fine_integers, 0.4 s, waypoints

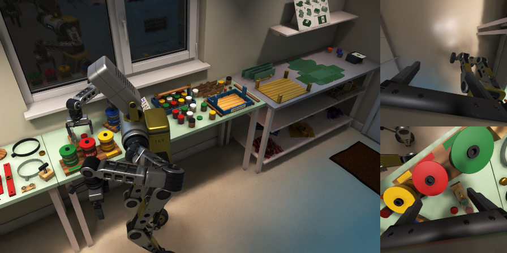R 351 -274 168, 0 0 -100, 100 1 0, 110. L 221 413 335, 0 0 -100, 0 -100 0, 110. Base. Camera 72 1205 1307, -20 -76 -62, -97 24 1
35132,-27353,16782,22095,22298,-7,11000,22143,41253,33523,-31402,14,-8,11000,0,0,0

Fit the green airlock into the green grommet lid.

40731,-35754,14758,19686,24440,-26,7000,22149,41254,33497,-31399,11,-5,11000,7,1,1
